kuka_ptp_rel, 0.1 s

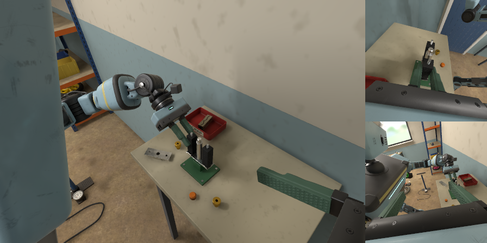R joints 88 33 -10 114 -55 89 -19, 389 -139 325, -20 94 -29, 98 21 0, 110. L joints 84 53 -45 108 -72 64 -40, 516 154 104, 13 -82 -55, -99 -16 -1, 20. Torso joints 365. Base. Camera 303 -190 541, 37 65 -67, 84 -54 -7

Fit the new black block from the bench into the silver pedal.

R: PTP_REL {A1 0.01, A2 -0.02, A3 -0.03, A4 -0.06, A5 -0.02, A6 0.02, A7 -0.03}
L: PTP_REL {A1 -0.01, A2 -0.11, A3 -0.01, A4 -0.21, A5 0.16, A6 0.11, A7 -0.19}
L: GRIP(0.0)
